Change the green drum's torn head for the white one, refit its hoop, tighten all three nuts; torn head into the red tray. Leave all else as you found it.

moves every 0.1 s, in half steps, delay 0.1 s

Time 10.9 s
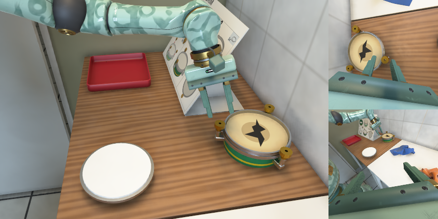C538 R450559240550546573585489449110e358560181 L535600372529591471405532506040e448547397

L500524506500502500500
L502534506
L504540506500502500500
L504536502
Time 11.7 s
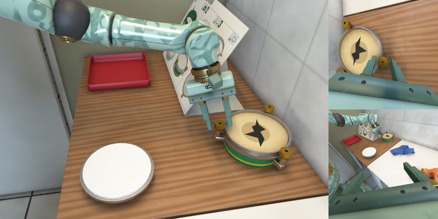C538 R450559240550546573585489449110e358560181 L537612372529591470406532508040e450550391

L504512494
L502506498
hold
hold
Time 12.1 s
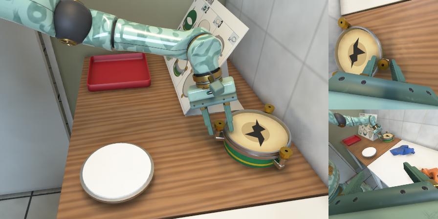C538 R450559240550546573585489449110e358560181 L538614371529591470406532508040e451550389

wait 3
L500498502
hold
hold
L498500500500500500460
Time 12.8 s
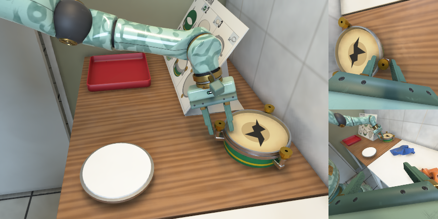C538 R450559240550546573585489449110e358560181 L538614372529591470406532508037e451550389

L498500502
hold
hold
hold
L498498502
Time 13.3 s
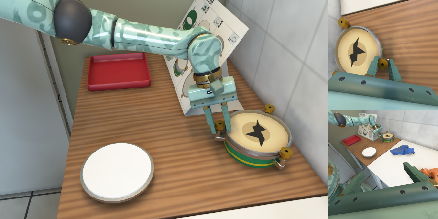C538 R450559240550546573585489449110e358560181 L538614372528591470406532508027e451550389

L498494502
L500488502
L502480500
L502474500
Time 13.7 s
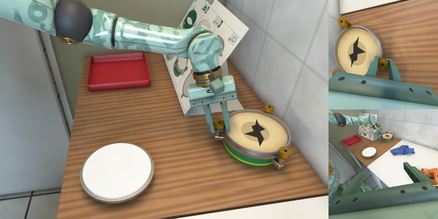C538 R450559240550546573585489449110e358560181 L537613372527592470405530508027e451549390

L502474500
L500476500
L500480500
hold
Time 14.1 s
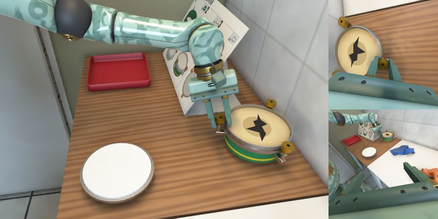C538 R450559240550546573585489449110e358560181 L537609372527592470405531508027e451548392

hold
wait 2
L500494500498500494500
hold
hold
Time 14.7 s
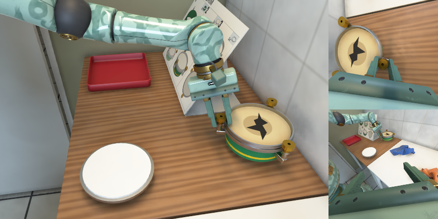C538 R450559240550546573585489449110e358560181 L537608372528591470406532508027e450549393

L500496500500500496500
hold
hold
hold
L484484497
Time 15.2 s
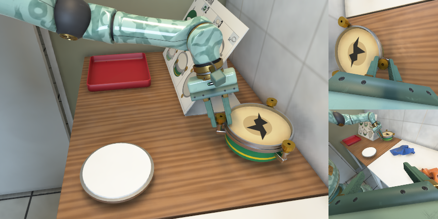C538 R450559240550546573585489449110e358560181 L537609372528591470406532508027e450549393

L466474495
L450466494e456514548
L438464489
L432468487
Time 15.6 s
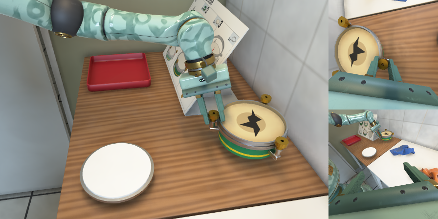C538 R450559240550546573585489449110e358560181 L529603371529591471406532508027e441551403

L430474487
L430482489
L426490489
L426494487
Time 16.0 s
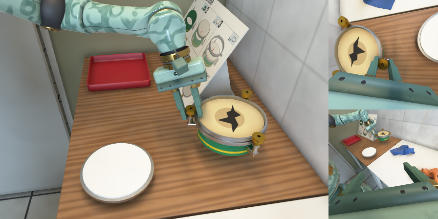C538 R450559240550546573585489449110e358560181 L514599368529591471406532508027e430550413

L426494487e449496532
L426494491
L426496499498500496500
L431496515
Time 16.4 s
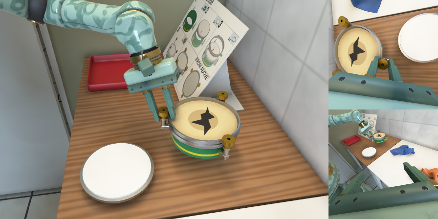C538 R450559240550546573585489449110e358560181 L498599366529591471406533508027e418547421

L437496531
L446498548e450454536
L456498556e453454530
L466496551e461460522
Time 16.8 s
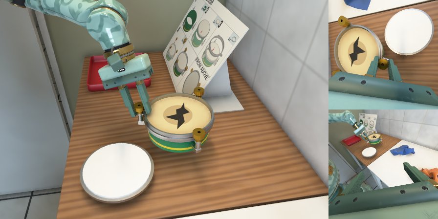C538 R450559240550546573585489449110e358561181 L485599374529591470406533508027e407538429

L476494539500500498500e469470515
L487496521e486486505
L498496508e496498500
Le500506498
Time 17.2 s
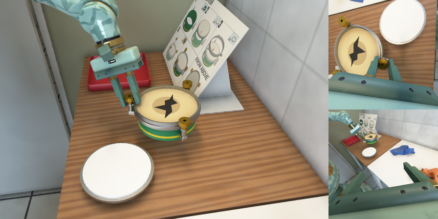C538 R450559240550546573585489449110e358561181 L480599381528591470406532508027e403533431

hold
hold
B500499501
B496494511
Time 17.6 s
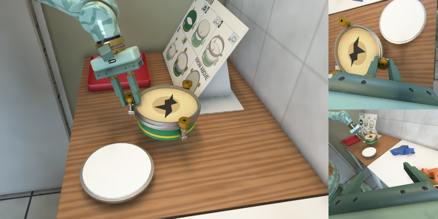C538 R450559240550546573586489449110e358560181 L480599381528591470406532508027e403533431

B490486528
B486478542
B484474548
B485476545
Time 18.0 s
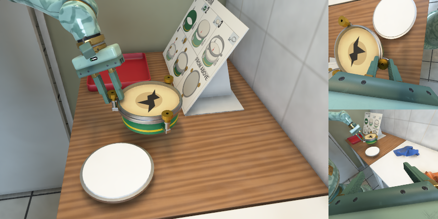C538 R449559242541546579591488459110e365560173 L464599385532591474405532497027e381533427

B489483532
L504498503 B496493514
hold
hold
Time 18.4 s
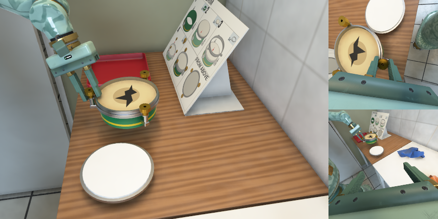C538 R449559243536546581593489465110e369560169 L455599387533591475406532492027e370533423

hold
hold
hold
hold
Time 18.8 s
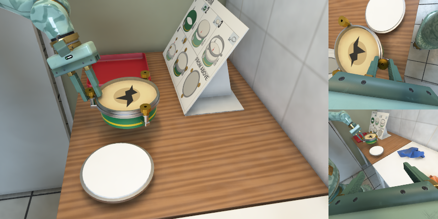C538 R449559243536546581593489465110e369560169 L455599387533591476406532492027e370533423

L500496500
hold
hold
E501500
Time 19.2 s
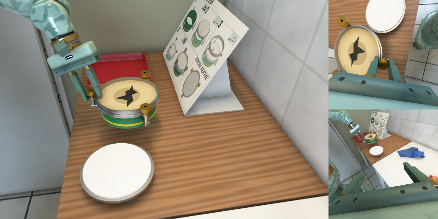C538 R449559243536546581593489465110e369560169 L455599387533591475406532492027e370533423

E516499
L500496500 E544497
E578495
E603493
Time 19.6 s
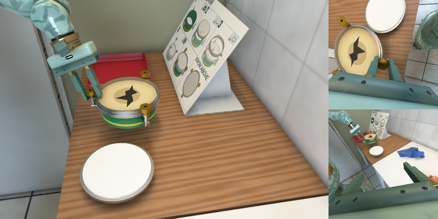C538 R449559243536546581593489465110e369560169 L455599387533591475406532492027e370533423

E613492
E604493
E577495
hold
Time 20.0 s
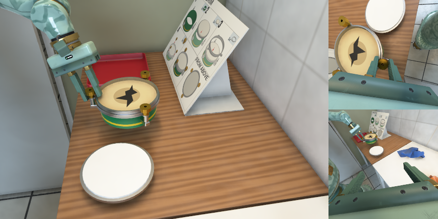C538 R449559243536546581593489465110e369560169 L455599387533591475406532492027e370533423

hold
hold
hold
hold
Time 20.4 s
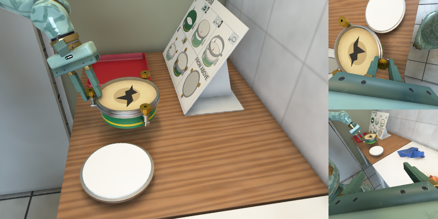C538 R449559243536546581593489465110e369560169 L455599387533591475406532492027e370533423

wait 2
L504496499500492497500
L506496498499486496500
L509496498499480496500
L510496497499476496500
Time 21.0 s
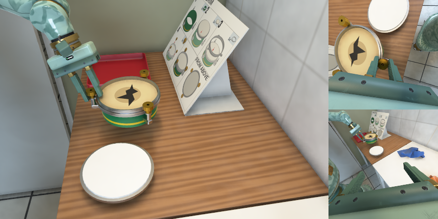C538 R449559243536546581593489465110e369560169 L456599387535591479407532482027e370535423

L510496497499476496500
L510498497500476497500
L510496497502476496500
L510496497501476494500
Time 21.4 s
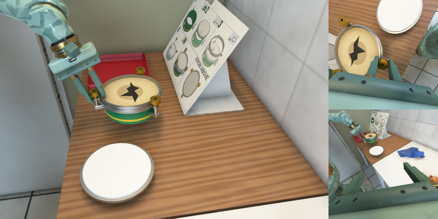C538 R449559243536546581593489465110e369560169 L458599387539591486412532464027e371539422

L509496498500476497500
L509496498500476497500
L510496497502476496500
L509496498502476496500
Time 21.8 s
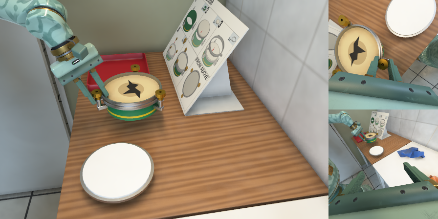C538 R449559243536546581593489465110e369560169 L460599387540591494421532448027e372543420

L509496498502474496500
L509498498500476497500
L509496498500476497500
L509496498503476497500e521508494
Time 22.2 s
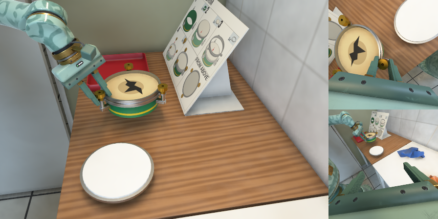C538 R449559243536546581593489465110e369560169 L462600386541591502433531433027e375547418

L509496498503476497500e532480507
L509496498502476496500e541458515
L507496499502476496500e542450517
L507494499502476496500e544450513
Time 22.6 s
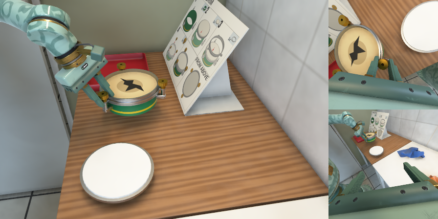C538 R449559243536546581593489465110e369560169 L464600386539591510447532421027e383540420

L506494501502476496500e546452509
L506496501503476497500e547456503
L506496501502476499500e541466500
L507496502502474499500e542474494
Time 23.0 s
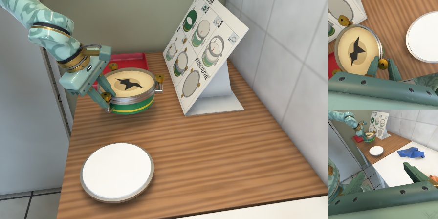C538 R449559243536546581593489465110e369560169 L466600386536591517464531412027e392531421

L506496501503474497500e541476493
L507496499503476497500e538486490
L507498499503476497500e537490488
L506502498503476497500e537492485
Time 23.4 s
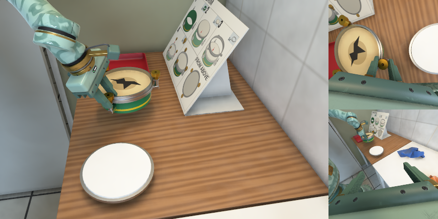C538 R449559243536546581593489465110e369561169 L467601386532591524482531407027e400527420

L506502498503476497500
L504508499503476500500
L504520499504480502500e532510482
L503532497506484501500e532508479
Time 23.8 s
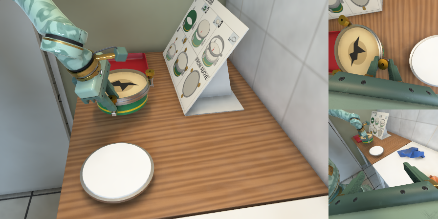C538 R449559243536546581593489465110e369561169 L468605385526592530499531405027e407528417

L502532499
L500528500504498499500
L498512501
L497500500
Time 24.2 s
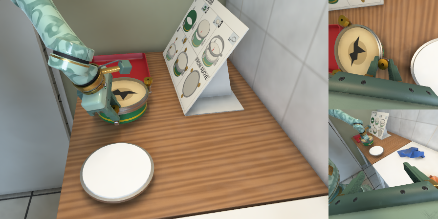C538 R449559243536546581593489465110e369560169 L469611385526591531503532405027e410529415

hold
hold
hold
L498496501504498502500
L498500501
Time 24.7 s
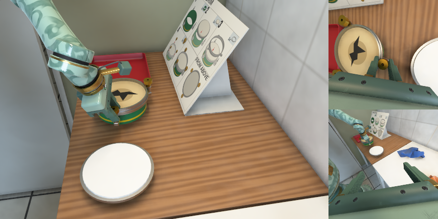C538 R449559243536546581593489465110e369560169 L469611385525592532503532405027e410529415

L500506500
L500508500
L500506500
L497506500
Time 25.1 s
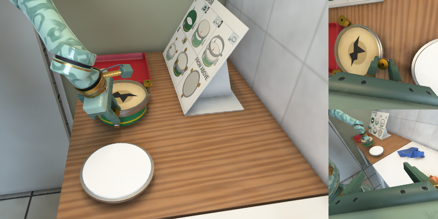C538 R449559243536546581593489465110e369560169 L469613385525592532504532405027e411530414

L497508500
L498508501
L497496500
hold
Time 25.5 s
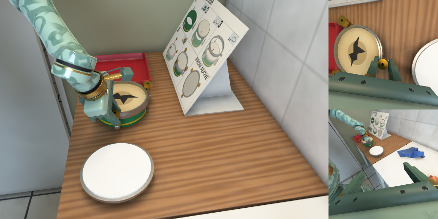C538 R449559243536546581593489465110e369560169 L469614385524591532503533406027e411531414

hold
hold
hold
hold
L500498503500500500512
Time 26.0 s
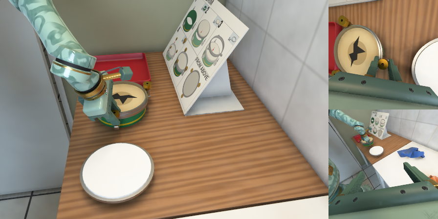C538 R449559243536546581593489465110e369560169 L469614385524592532504532405027e411531414

hold
hold
hold
hold
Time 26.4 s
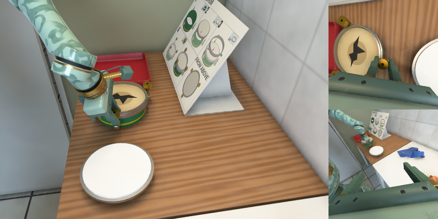C538 R449559243536546581593489465110e369560169 L469614385524592531504531405039e410530414

hold
L499498498
L496492495
L495484494
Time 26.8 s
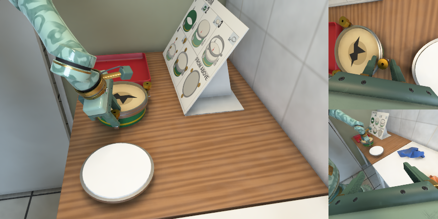C538 R449559243536546581593489465110e369560169 L468613385525592532504532405039e411530414

L494476492503508503500
L492472491502520509500
L494476492508544519500
L495484497514570527500
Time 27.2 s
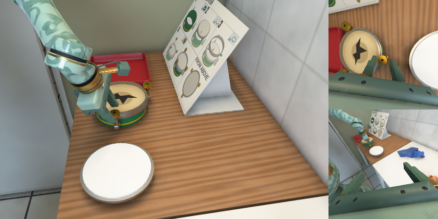C538 R449559243536546581593489465110e369560169 L467608383523592530484534407039e410527415

L496486495515586531500
L496486495512590534500
L496486495509590534500
L497484497508590532500e503474503
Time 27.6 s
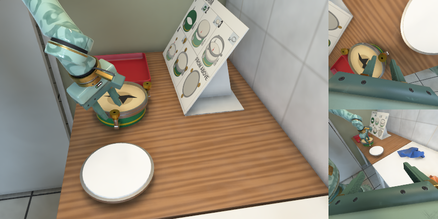C538 R449559243536546581593489465110e369560169 L466605382519595524424530443039e411523416

L496486498504590530500e501472504
L496486498503592529500
L499488498502594527500
L501488502500594526500
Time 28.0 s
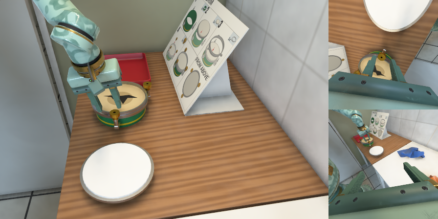C538 R449559243536546581593489465110e369561169 L466602382512598515401511508039e411517417

L503492503498594523500
L504492505495594519500
L504494507495594517500
L506496508494592515500
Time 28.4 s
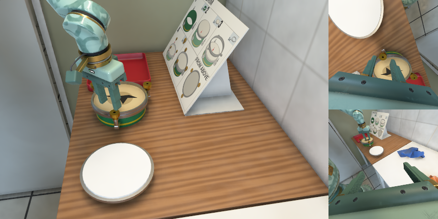C538 R449559243536546581593489465110e369561169 L467601383505600506430500571039e411515417

L506496508495580512500
L504498505494560508500
L503498503495534504500
hold
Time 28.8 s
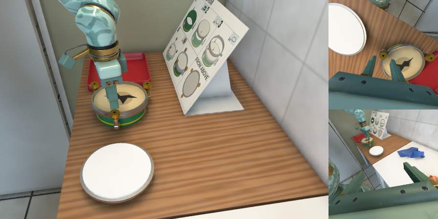C538 R449559243536546581593489465110e369561169 L468600384500600500469500595039e411514417

hold
hold
hold
L500514500500502500497
L500530500
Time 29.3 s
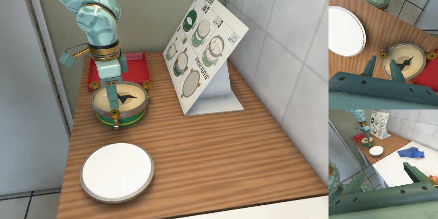C538 R449559243536546581593489465110e369560169 L468602384500600500470500595039e412514417

L500538500
L498538501502498499500
L499528498
L500516500
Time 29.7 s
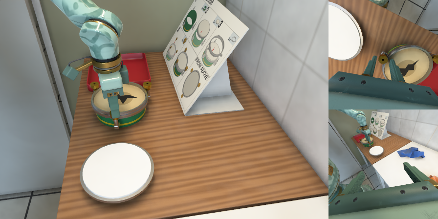C538 R449559243536546581593489465110e369561169 L468609384500600500469500595036e414518415

L498508501
hold
hold
L500498500
L500498500500500500479
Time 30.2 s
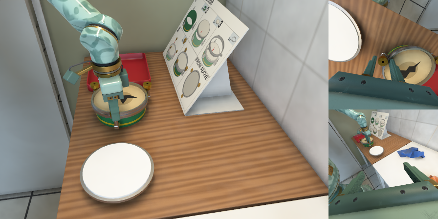C538 R449559243536546581593489465110e369560169 L468611384500600500469500595036e414518415

hold
hold
hold
L500498500500494500500
